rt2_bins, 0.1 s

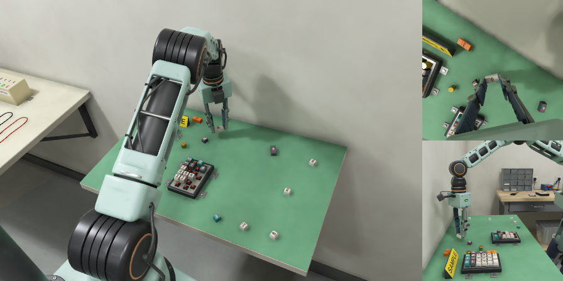R 628 216 52, 1 1 -100, 79 -61 0, 34. Base. Camera -106 -338 847, 57 46 -69, 55 -83 -10

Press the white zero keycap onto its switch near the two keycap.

0 106 127 133 128 127 112 195 128 128 128
